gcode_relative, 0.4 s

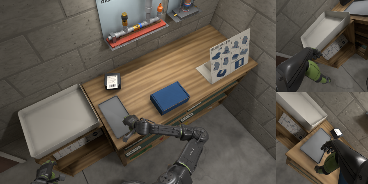R 423 -240 920, -2 -2 -100, 99 15 -2, 62, tips 15 8 124, 21 85 125, 4 85 125, -13 85 122, -27 87 109. L 415 234 914, -6 1 -100, -98 16 6, 83, tips 15 2 125, 21 -96 125, 4 -95 125, -12 -96 121, -28 -97 106. Base. Camera 72 -79 1990, 44 -27 -86, -52 -85 0

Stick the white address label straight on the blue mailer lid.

T1 G91 G1 X83.1 Y-9.8 Z-0.9 A-1.2 B-12.7 C-8.2 S51.7
T1 M100 (thumb) 0.1 6.0 -0.1
T1 M100 (index) -0.7 -5.9 0.0
T1 M100 (middle) 0.0 -5.3 0.0
T1 M100 (ring) 0.0 -4.0 0.0
T1 M100 (little) 0.2 -4.3 0.1
T2 G91 G1 X0.0 Y0.0 Z0.0 A0.0 B0.0 C0.0 S82.4
